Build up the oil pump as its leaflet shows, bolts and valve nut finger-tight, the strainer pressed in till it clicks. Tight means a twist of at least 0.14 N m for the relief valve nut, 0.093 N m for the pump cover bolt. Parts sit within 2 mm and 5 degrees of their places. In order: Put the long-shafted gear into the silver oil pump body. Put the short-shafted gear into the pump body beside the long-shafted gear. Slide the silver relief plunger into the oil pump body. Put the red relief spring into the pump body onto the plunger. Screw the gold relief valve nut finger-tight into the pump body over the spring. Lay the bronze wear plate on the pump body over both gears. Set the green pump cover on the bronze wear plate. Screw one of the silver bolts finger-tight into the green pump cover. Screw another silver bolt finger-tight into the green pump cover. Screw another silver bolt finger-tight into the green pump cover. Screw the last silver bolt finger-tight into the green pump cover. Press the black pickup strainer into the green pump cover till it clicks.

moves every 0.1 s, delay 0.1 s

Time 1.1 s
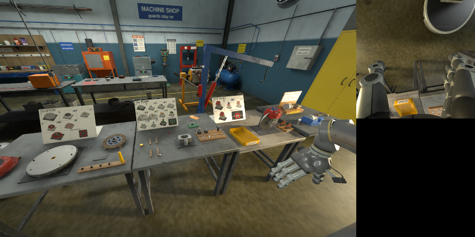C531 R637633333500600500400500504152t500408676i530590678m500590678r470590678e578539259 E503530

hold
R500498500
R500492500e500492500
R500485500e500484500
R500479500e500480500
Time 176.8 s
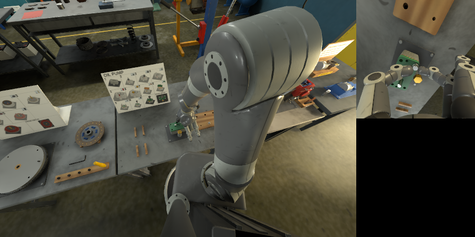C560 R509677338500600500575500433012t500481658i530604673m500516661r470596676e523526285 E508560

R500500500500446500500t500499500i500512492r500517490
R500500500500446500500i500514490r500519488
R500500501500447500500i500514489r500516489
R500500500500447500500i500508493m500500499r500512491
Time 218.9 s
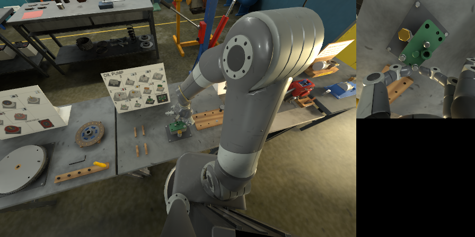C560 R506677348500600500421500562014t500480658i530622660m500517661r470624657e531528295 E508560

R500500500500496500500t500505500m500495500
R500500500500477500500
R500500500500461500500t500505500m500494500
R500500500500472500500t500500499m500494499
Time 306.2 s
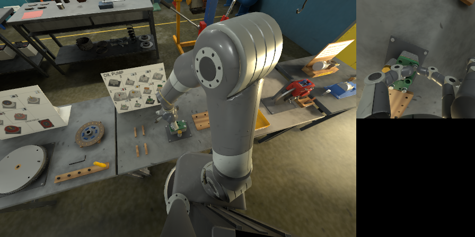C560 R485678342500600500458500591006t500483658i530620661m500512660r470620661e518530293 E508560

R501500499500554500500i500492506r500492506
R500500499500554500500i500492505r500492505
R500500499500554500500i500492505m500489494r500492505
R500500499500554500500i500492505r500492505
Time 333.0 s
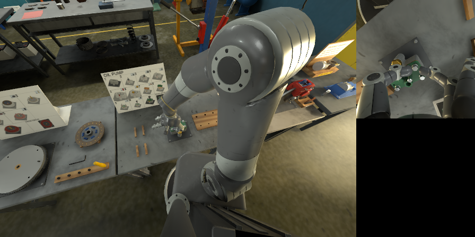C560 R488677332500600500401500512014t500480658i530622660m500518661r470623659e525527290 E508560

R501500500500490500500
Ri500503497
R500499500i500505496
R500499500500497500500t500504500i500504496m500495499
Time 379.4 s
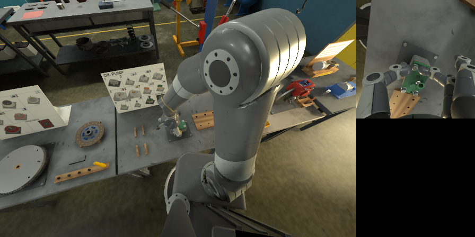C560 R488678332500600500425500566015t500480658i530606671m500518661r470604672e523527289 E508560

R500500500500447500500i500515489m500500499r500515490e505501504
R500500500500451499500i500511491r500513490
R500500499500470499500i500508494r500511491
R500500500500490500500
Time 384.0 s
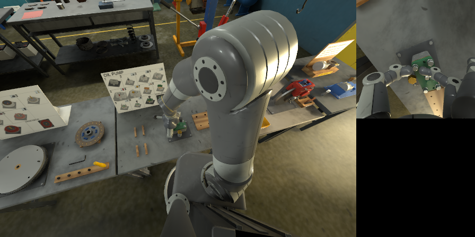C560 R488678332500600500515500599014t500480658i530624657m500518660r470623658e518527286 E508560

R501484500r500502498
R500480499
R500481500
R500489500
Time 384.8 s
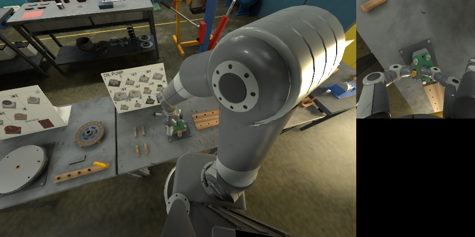C560 R488669332500600500514500599014t500480658i530625657m500518660r470623659e523524280 E508560

Rt500492508m500508507
Rt500471519m500530519
Rt500443521m500550520
Rt500440512m500558511
Rt500453501m500541501
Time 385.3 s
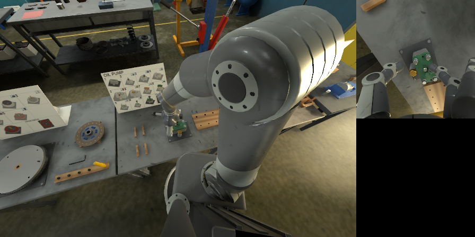C560 R488669332500600500514500599105t500436681i530625657m500563682r470623659e523524280 E508560

Rt500473495m500527496
Rt500486496
hold
R501498501t500501499m500496500r500502498
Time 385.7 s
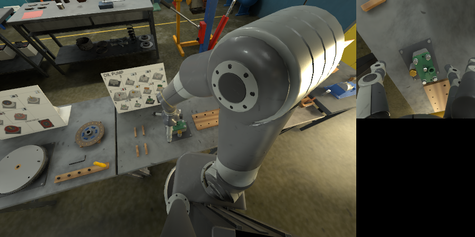C560 R488669332500600500514500599152t500409676i530625657m500589678r470623659e523524280 E508560

R505491503t500511500m500488500
R511484506m500488500
R524483512t500511499m500489499r500502498
R537487518t500508499m500489499
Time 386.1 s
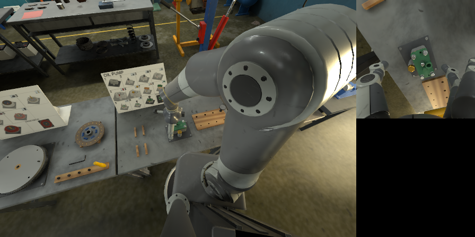C560 R494664335500600500514500599134t500419676i530625657m500576678r470622659e528523277 E508560

R544492522t500507500m500489500
R546496523t500506500m500488500
R546497523t500507500m500487501
R546498523t500508499m500488500
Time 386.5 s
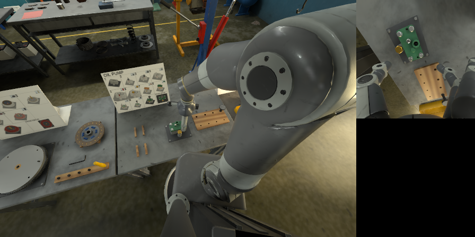C560 R514661345500600500514500599112t500427676i530625657m500562678r470622660e533522278 E508560

R545499523t500508499m500488500
R545501523t500508500m500489500
R546501523t500509500m500488500
R546502523t500509500m500490500
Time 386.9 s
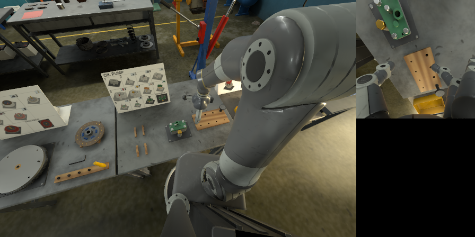C560 R534661356500600499514501599089t500436676i530625657m500549678r470622660e535524284 E508560

R546503523t500510500m500495500e503506520
R545504523t500510500m500496500e504508522
R545504523t500510500m500498500e507509524
R546505522t500511500
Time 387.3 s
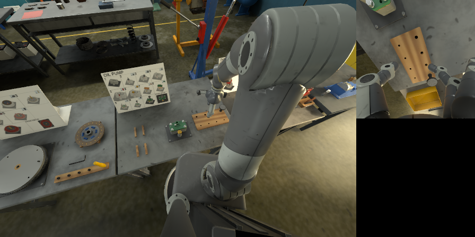C560 R555663366500600499514501599072t500447676i530625657m500542678r470622660e538527295 E508560

R545507522t500502500m500495499
R544509522t500509499i500497503m500483497r500500499
R540510520t500505500i500499500m500501500r500503497
R534512517t500510499i500498501m500492499r500502498
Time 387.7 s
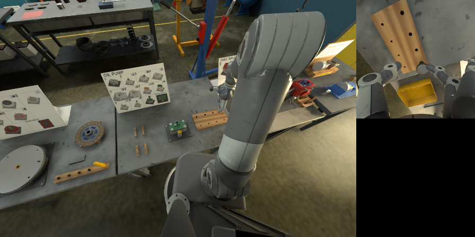C560 R574667375500600499514501599055t500455676i530623659m500532677r470619662e544534307 E508560

R524513512t500502500i500502498m500509501r500505496
R515513508m500506501r500505496
R507508504
hold
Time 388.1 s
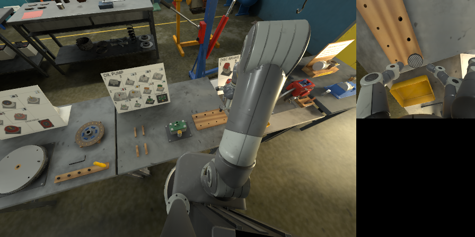C560 R582672379500600499514501599060t500457676i530625656m500540678r470623658e547538313 E508560

R499500499501500500500
hold
R500501500
R499506499
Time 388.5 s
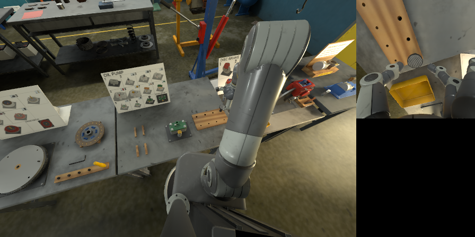C560 R582672379500600500514500599061t500457676i530625656m500541678r470624657e547538313 E508560

R498512498
R499513499
R500511500
R500510499
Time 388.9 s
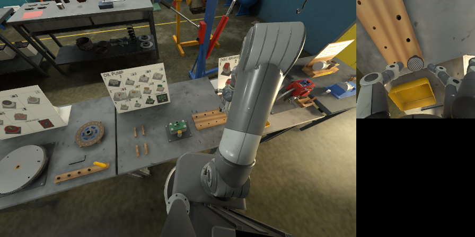C560 R581677379500600500514500599061t500457676i530625656m500541678r470624657e548540316 E508560

R500509499
R500505500
R500502500
hold
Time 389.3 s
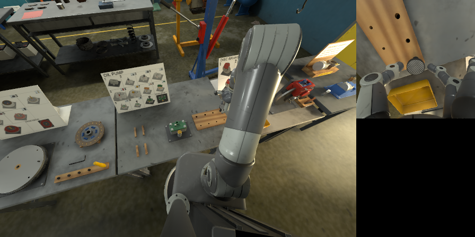C560 R581680379500600500514500599061t500457676i530625656m500541678r470624657e548541317 E508560

hold
Rt500504500m500496500
Rt500505500m500495500
Rm500495500
Rt500505500m500494500
Rt500505500m500494500
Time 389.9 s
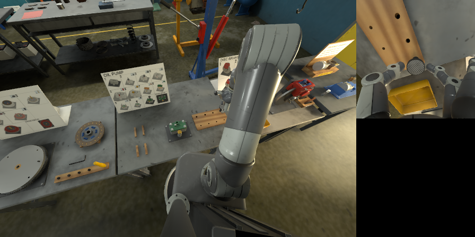C560 R581680379500600500514500599053t500461676i530625656m500537678r470624657e548541317 E508560

Rt500505500m500494500
Rt500505500m500494500
Rt500501500i500499501m500497499
Rt500504499i500496504m500491497r500498502
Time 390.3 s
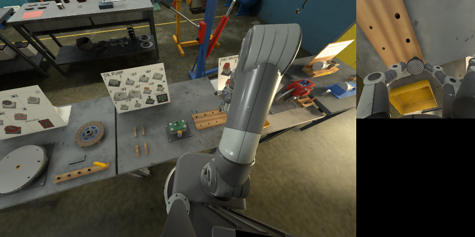C560 R581680379500600500514500599045t500465676i530625656m500533679r470624657e548541317 E508560

Rt500508498i500493506m500485496r500494505
Rt500510498i500493506m500485496r500492506
Rt500511497i500492506m500485496r500492506
Ri500492506r500492506
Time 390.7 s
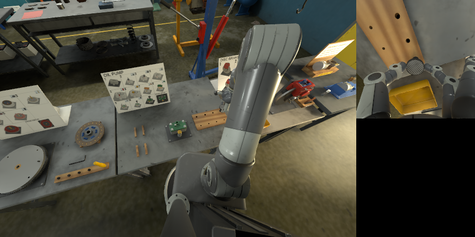C560 R581680379500600500514500599043t500465676i530619662m500531678r470618663e548541317 E508560

Ri500492506r500492505
Ri500492505m500485496r500492505
R500499500t500510498i500492505r500492505
R500494500i500492505r500492505
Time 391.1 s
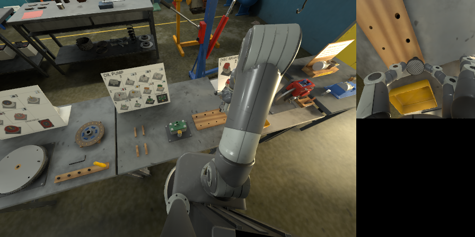C560 R581680379500600500514500599043t500465676i530609669m500531678r470609669e548541317 E508560

R500488500i500492505r500492505
R497483499i500493504r500492504
R492479497r500493503
R482476492
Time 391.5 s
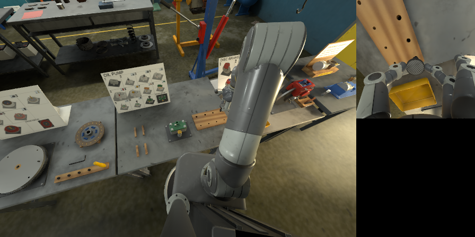C560 R580674378500600500514500599043t500465676i530600674m500531678r470599674e547537312 E508560

R471474488i500498501r500496502
R462475485
R457478483
R454482482
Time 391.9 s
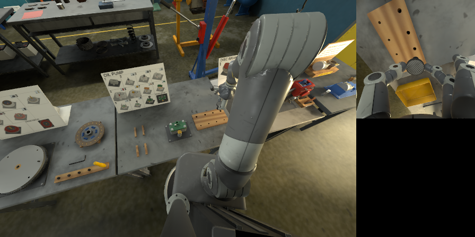C560 R566663373500600501515499599043t500465676i530598675m500531678r470595676e540529299 E508560

R453484481
R453486481
R453488481
R452490480
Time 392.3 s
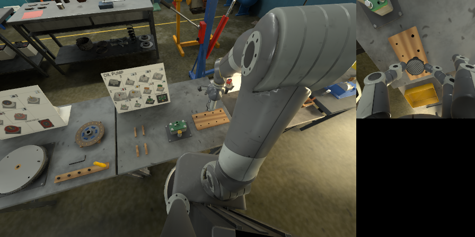C560 R545656364500600501515499599043t500465676i530598675m500531678r470594676e536524286 E508560

R452492480
R452493481
R452494481
R452496480
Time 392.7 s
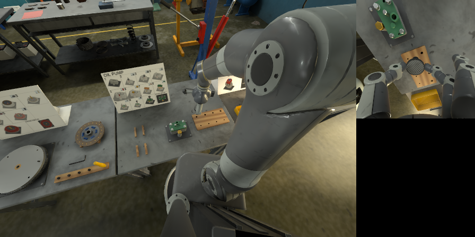C560 R524652356500600501515499599043t500465676i530598675m500531678r470594677e534522277 E508560

R452497480
R455500482
R461503485
R471507489
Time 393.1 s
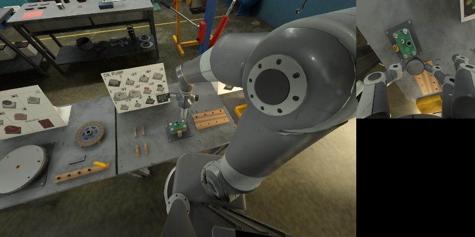C560 R503652347501600500515499599043t500465676i530598675m500531678r470594677e532522275 E508560

R481509492
R491506496
hold
hold
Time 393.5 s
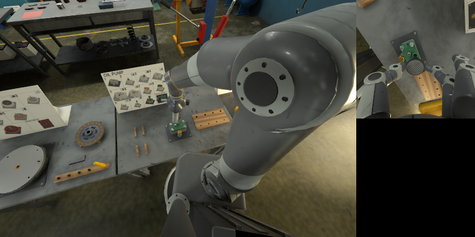C560 R496655344500600500514500599043t500465676i530598675m500531678r470594677e530522276 E508560

hold
R500505500
R500510499
R500511500
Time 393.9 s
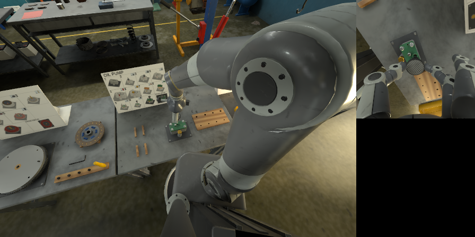C560 R496656344500600500515500599043t500465676i530598675m500531678r470594677e529523277 E508560

R500508500
R500506500
R500504500
R500504500
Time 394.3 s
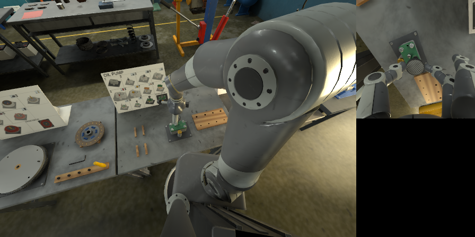C560 R496660344500600500514500599043t500465676i530598675m500531678r470594677e528523279 E508560

R501504500
R501504500
R500504500
hold
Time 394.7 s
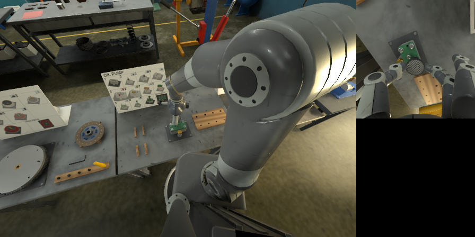C560 R496661344500600500514500599043t500465676i530598675m500531678r470594677e527524281 E508560

hold
hold
R500501500t500513497m500481495r500502499
R500504500t500521493i500501499m500470489r500504498
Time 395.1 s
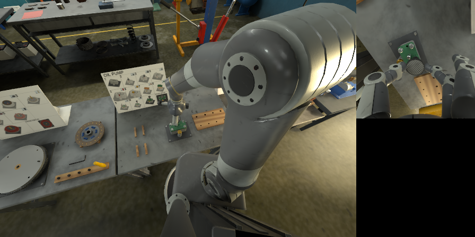C560 R496662344500600500514500599043t500465676i530598675m500531678r470594676e527524281 E508560

R500505500t500525491i500500499m500463485r500502499
R501504500t500526491i500499500
R501506500i500497501m500462485r500499501
R500507500t500524492r500498501
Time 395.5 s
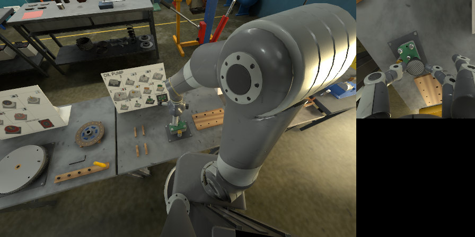C560 R496663344500600500515500599041t500467675i530597675m500531678r470597675e526524282 E508560

R500509500
R501511500
hold
hold
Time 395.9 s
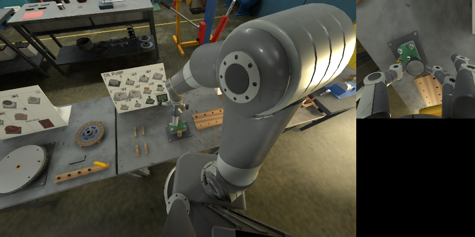C560 R496664345500600500515500599041t500467675i530595676m500531677r470595676e526524282 E508560

R500507500t500522494i500499501m500465487
R500504500t500517496m500472491r500499500
R500502500t500513497m500477493
R500500500t500511498m500481495
R500498500t500510498m500484496
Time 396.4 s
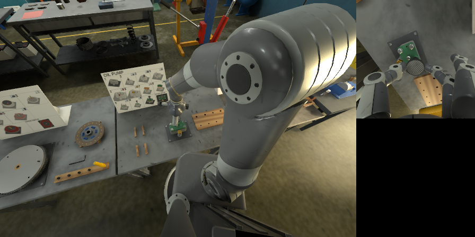C560 R496663344500600500515500599042t500466675i530595677m500531678r470594676e527524281 E508560

R500496500t500509498m500486496r500501500
R500496500t500508499m500487497
Rm500488497
Rt500508499
Rt500507498m500488497
Rt500505499m500491498
Rt500502499m500497499
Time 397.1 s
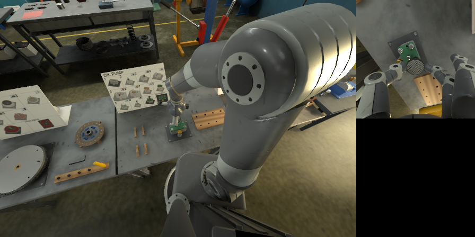C560 R496663344500600500514500599043t500465676i530595677m500532679r470595676e527524281 E508560

Rt500499500m500501500
Rt500498500m500502500
Rt500497500m500503500
Rt500496500m500504500
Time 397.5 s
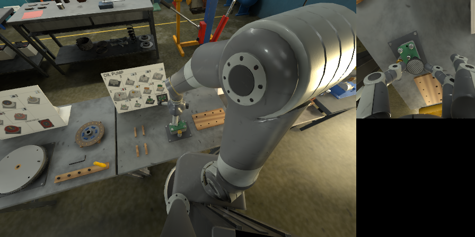C560 R496662344500600500514500599048t500463676i530595677m500534679r470595676e527524281 E508560

Rt500494500i500515492m500506500r500515492
Rt500496500i500519490r500519489
Ri500519489r500524485
Ri500514490r500516489
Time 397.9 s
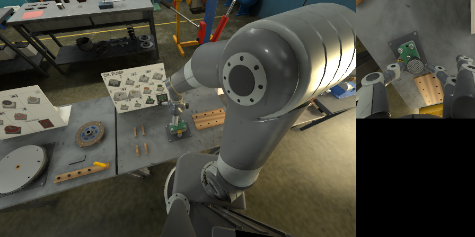C560 R496662344500600500514500599057t500459676i530612668m500539679r470612667e527524281 E508560

Ri500509493r500512491
hold
Ri500505496r500504497
Ri500505496
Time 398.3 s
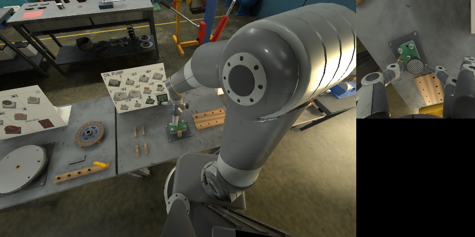C560 R496662344500600500514500599058t500458676i530619662m500539679r470624658e527524281 E508560

Ri500505496
R500498500i500504496r500502498
R500485499i500503497r500502498
R501471499
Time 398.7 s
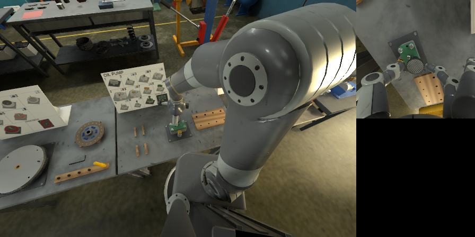C560 R496659344500600500514500599058t500458676i530623658m500539679r470623659e529523278 E508560

R502465497
R503465495r500503497
R504466492
R505467490
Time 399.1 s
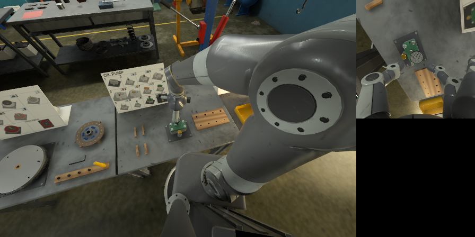C560 R497644342500600501515499599058t500458676i530624657m500539679r470622659e536520268 E508560

R507468488
R507471487
R504483491
hold
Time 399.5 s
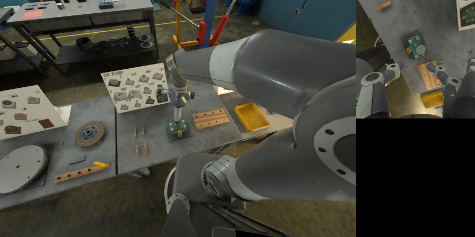C560 R500632337499600501515499599058t500458676i530624657m500539679r470622659e541520258 E508560

hold
hold
hold
R501500499
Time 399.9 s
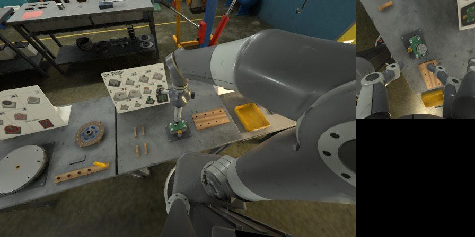C560 R500632337500600500514500599058t500458676i530624657m500539679r470622659e541520258 E508560

R500500499
hold
hold
hold
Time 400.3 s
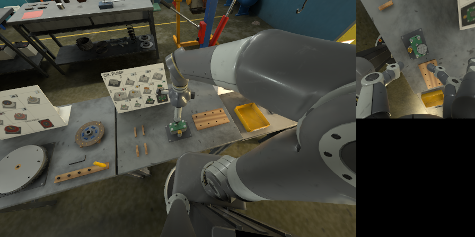C560 R500632337500600500514500599058t500458676i530624657m500539679r470622659e542520258 E508560

hold
hold
hold
hold
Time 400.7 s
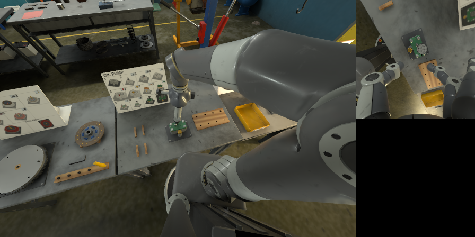C560 R500632337500600500514500599058t500458676i530624657m500539679r470622659e541520258 E508560

done
